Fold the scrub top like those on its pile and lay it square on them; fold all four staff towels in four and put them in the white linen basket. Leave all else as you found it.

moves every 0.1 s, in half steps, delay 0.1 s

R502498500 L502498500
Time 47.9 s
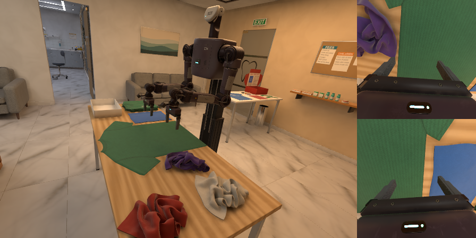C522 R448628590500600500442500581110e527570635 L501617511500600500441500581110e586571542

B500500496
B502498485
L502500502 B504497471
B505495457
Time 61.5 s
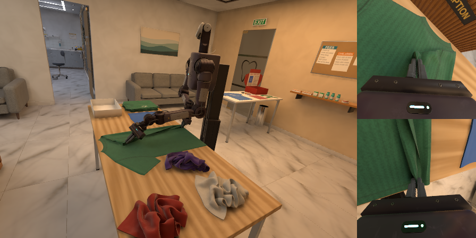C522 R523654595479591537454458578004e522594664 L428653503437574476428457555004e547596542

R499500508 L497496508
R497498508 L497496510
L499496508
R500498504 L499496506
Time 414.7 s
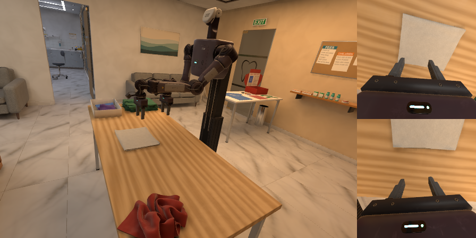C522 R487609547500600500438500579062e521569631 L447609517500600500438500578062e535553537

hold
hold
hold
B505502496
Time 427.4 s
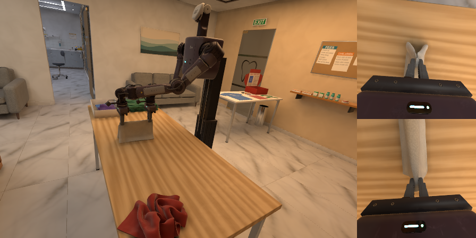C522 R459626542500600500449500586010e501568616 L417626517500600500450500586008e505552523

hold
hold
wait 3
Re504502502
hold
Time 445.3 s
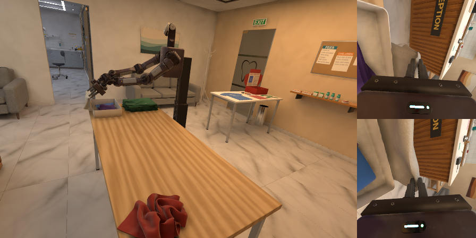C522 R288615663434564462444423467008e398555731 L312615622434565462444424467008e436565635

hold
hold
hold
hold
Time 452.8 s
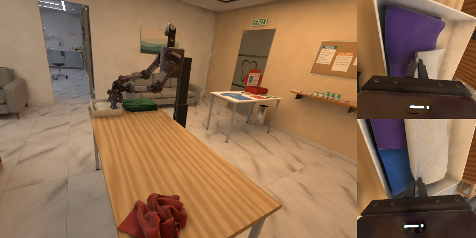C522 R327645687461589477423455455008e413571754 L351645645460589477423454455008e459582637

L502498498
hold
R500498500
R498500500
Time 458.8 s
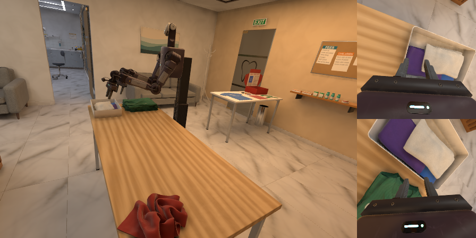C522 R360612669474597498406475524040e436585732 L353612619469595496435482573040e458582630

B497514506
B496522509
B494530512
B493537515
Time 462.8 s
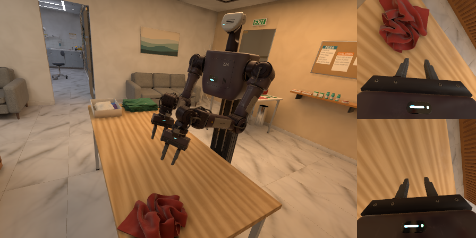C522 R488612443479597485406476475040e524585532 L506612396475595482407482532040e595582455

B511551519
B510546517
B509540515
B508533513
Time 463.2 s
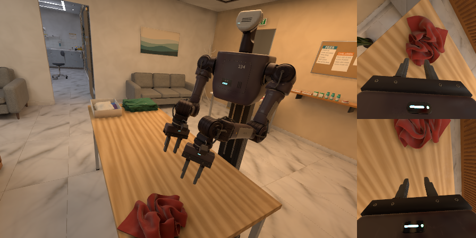C522 R506612419480597484408476470040e536585511 L526612373476595480405482527040e610582437

B507526510
B505519507
B503511504
hold
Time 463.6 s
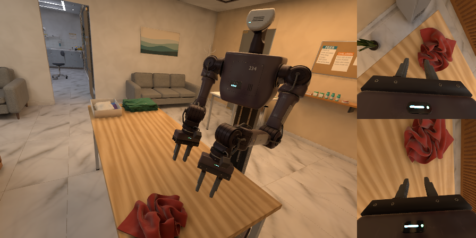C522 R514612407480597484409476468040e541585502 L536612362476595480405482524040e617582430

hold
hold
hold
hold
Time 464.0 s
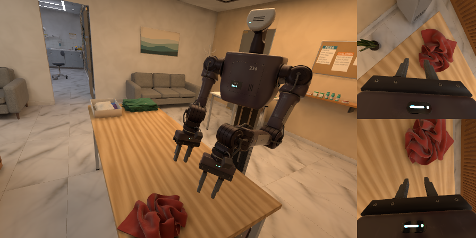C522 R514612408480597483409476468040e541585502 L536612363477595479405482524040e617582430

hold
hold
hold
hold
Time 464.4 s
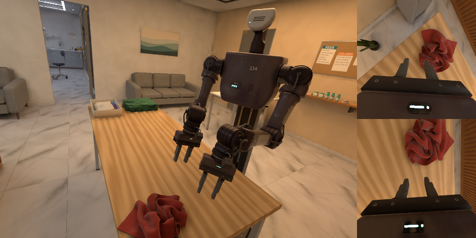C522 R514612407480597484409476468040e541585502 L537612362477595480405482524040e617582430

R493498489498492502460 L512492499502486502496
R485500471497484506500 L525486492506472501500
R485500465497480508500 L529486489506468503500
R485500465497480508500 L529486491506468503500
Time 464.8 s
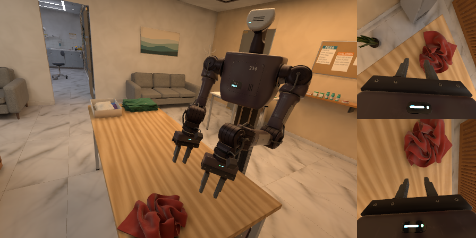C522 R512612403479596481412473461031e539584499 L540610361478595479403480510036e618582429

R483498467497480506500 L530486493506468501500
R483498469497480506500 L530486495506468501500
R483500469497480506500 L528486498506468501500
R483500471495480507500 L526488500506468501500
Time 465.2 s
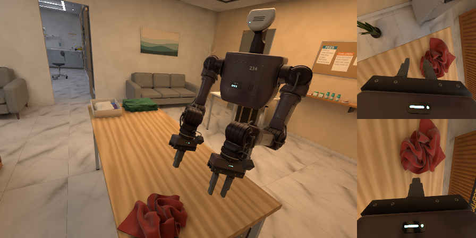C522 R509612396477594476419468450000e537582496 L545608359481596479403478489036e620583429

R483498471495480507500 L526488500506468503500
R483500471497480508500 L526488502506468503500
R485500471497480508500 L524488502506468501500
R484500473497482506500 L522488504506468501500
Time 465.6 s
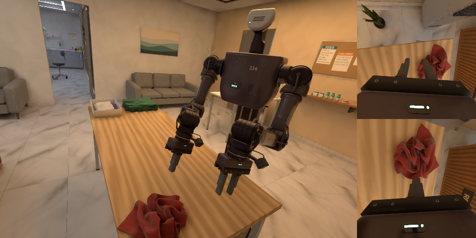C522 R505613388476592470431462438000e534579492 L551605359485597480411478461036e623583427

R484498473497484506500 L523486506506468503500
R484498473495484507500 L523488508506466503500
R484500475495484507500 L523488508504464502500
R484502477497486506500 L523490508504464502500
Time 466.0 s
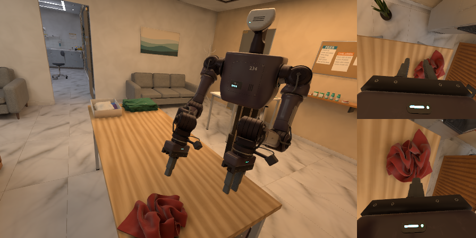C522 R501613382476590465440458432000e532577489 L556603359487597481422478442036e625583426

R484500475497486506500 L525488508506464501500
R484500477495486507500 L523490508506464501500
R484498477495486507500 L523490510504464504500
R484500477497486506500 L523490512504466504500
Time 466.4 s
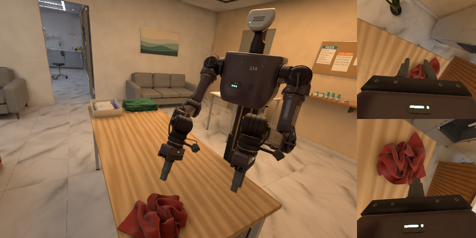C522 R498614377476588460450453427000e529574487 L561601360491598482441480421036e629583423

R484500477497484506500 L523490512506466501500
R486500481494486505500 L519490512506466501500
R491498489496492502500 L511494509502478502500
R498498498 L505496506
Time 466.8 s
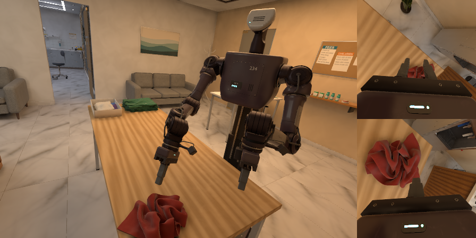C522 R494614371477586454461449423000e525570484 L565599363494598484467482407036e633582421

hold
hold
hold
hold
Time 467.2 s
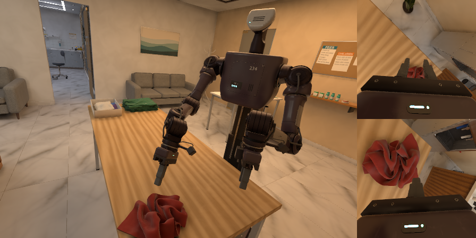C522 R494614371477586454462449423000e525570484 L566599363494598483468482407036e634582420

R500498504
hold
hold
R500498504
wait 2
R500502504 L500504502
R500514504e502514496 L500516502e492516501
R500532504e501532494 L500530502e492534501
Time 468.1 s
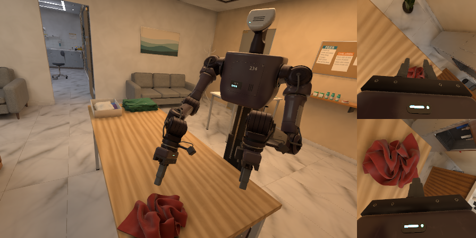C522 R493614371477586454462449423000e525570484 L566599363494598483467482407036e633582421

R500544502e499540494 L500544504e492542501
R500550500e497538494 L500550502e494542503
R502546502e498538496 L502548502e494542503
R500540504e498538496 L502542504e494540499
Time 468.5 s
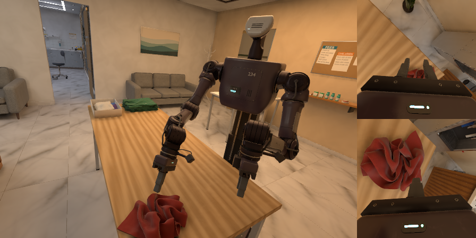C522 R493626371477586454462449423000e526581484 L566610363494598483468482407036e633594422

R500538504e500538496 L500538504e494540497
R500534502e499538494 L500534502e493538495
R502522502e499532494 L500522502e491532493
Re499514494
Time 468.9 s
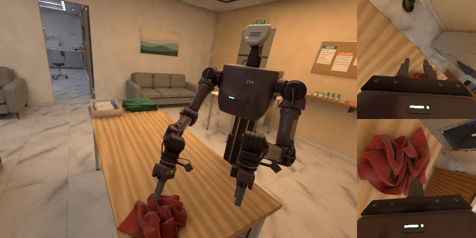C522 R493634371477586454462449423000e526590484 L566619363494598483467482407036e633602421

L502498502500500500500
hold
R500500504
hold
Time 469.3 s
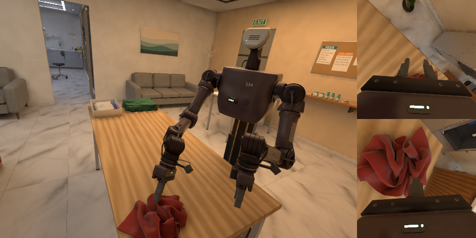C522 R494634371477586454462449423000e526591484 L566619363494598484467483407036e633602421

R498506500
R495526492
R495544486
R493546487
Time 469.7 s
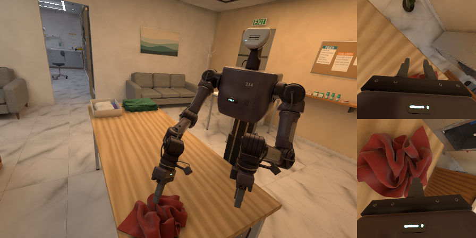C522 R493638370477586454462449423000e525589482 L566619363494598484467483407036e633602421

R493540489500500502500
R493532489
R493526489
R495524488
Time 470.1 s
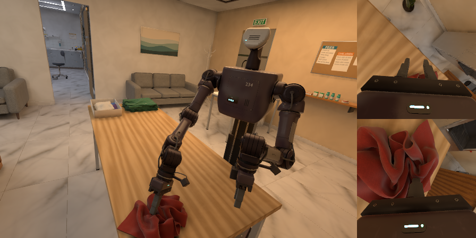C522 R491647366477586454462449423000e526585477 L566619363494598484467483407036e633602421

R495520488
R495516488
R495510492
hold
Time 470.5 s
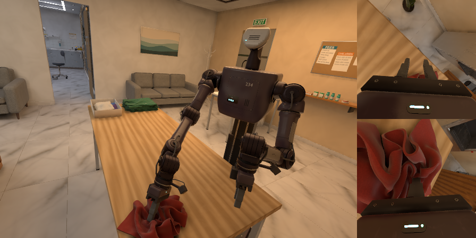C522 R489652363477586454462449423000e527579472 L566619363494598484467483407036e633603421

R500498504
hold
hold
hold
hold
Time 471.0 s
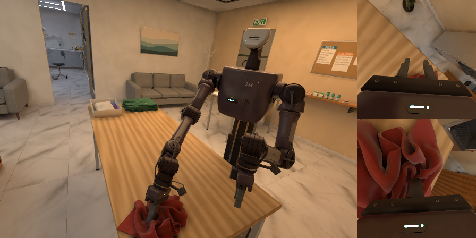C522 R489652362477586454462449423000e527579471 L566619363494598484467483407036e633603421

R503496506
hold
hold
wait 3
R503506506
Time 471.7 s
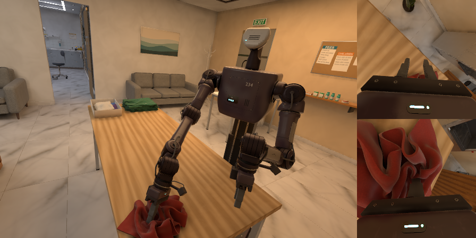C522 R489652363477586454462449423000e527579472 L566619363494598484467483407036e633603421

R503512508
R503508506
hold
hold
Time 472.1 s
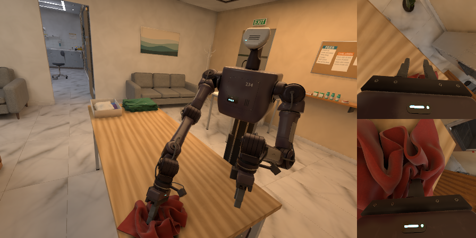C522 R489654363477586454462448423000e527579471 L566619363494598484467483407036e633602421

hold
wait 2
R509500511
R520502518
R529502528502498498500
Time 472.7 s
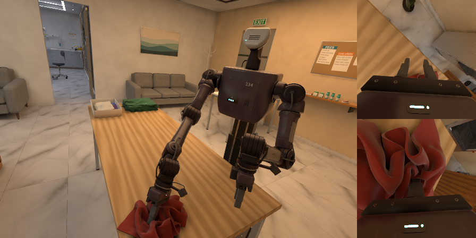C522 R491654364477586454462448423000e527582474 L566619363494598484467483407036e633603421

R537500533 L500498504
R544498538504498498500
R550498542506496497500
R554500545
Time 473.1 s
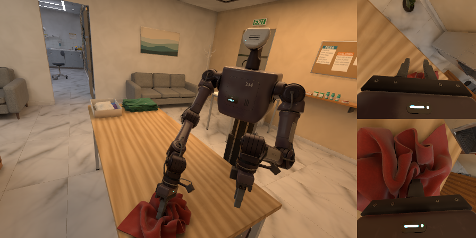C522 R499654370479587456462451422000e528589481 L566619363494598484467483407036e633603421

R556500547504498498500
R554500547506498497500
R554500545
R552500544504498498500
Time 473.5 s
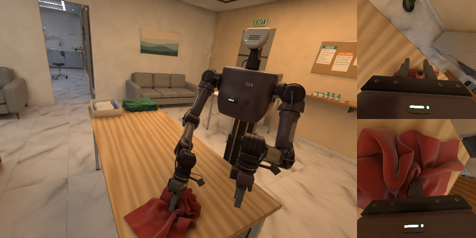C522 R513654381481589458463454419000e531599494 L566619363494598484467483407036e633603421

R550500544506496497500
R550500542506498497500
R550500540506498497500
R550500540506498497500
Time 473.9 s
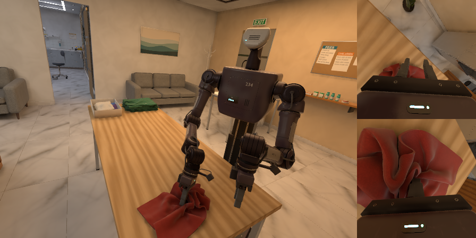C522 R524654390483591461464458417000e534603501 L566619363494598484467483407036e633602421

R550500542506498497500
R548500542506498497500
R546500540506498497500
R528500526
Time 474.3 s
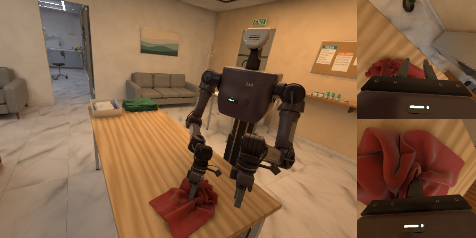C522 R534654398485592465465462415000e537606507 L566619363494598484467483407036e633602421

hold
hold
R500500500
hold
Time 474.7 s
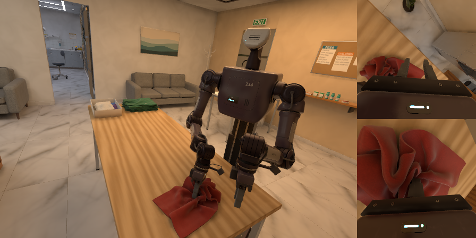C522 R535655399485593465465462414000e538606508 L566619363494598484467483407036e633602421

hold
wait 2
R520500516502500500500
R537500533504502498500
R544500540506504497500
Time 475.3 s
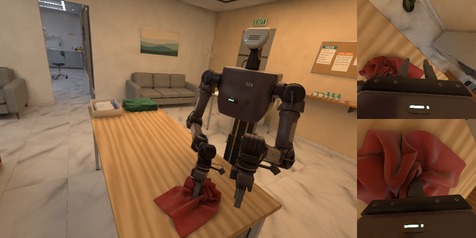C522 R539655402486593467464464414000e539607510 L566619363494598484467483407036e633602421

R544500540506504497500
R542500538506504497500
R541502536506504497500
R541502536504504498500
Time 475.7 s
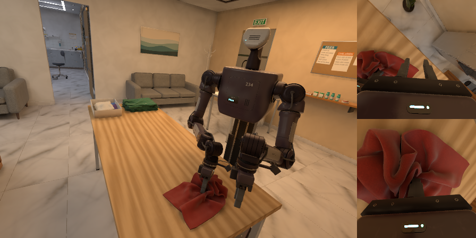C522 R547655409487595470461468414000e541608514 L566619363494598484467483407036e633602421

R544502538504504498500
R544500538506502497500
R539502537506502497500
R524502522504502500500
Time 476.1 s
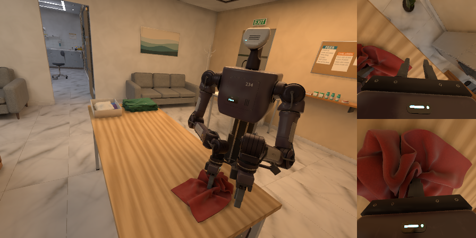C522 R557655417488596474458471414000e542608518 L566619363494598484467483407036e633602421

hold
R500500502
hold
hold
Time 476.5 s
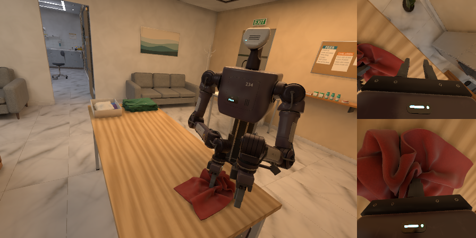C522 R559655419487596475458472414000e542609519 L566619363494598484467483407036e633602421

R505482506
R509464511
R507454511
R499450508500502500536 L498500504500502500500
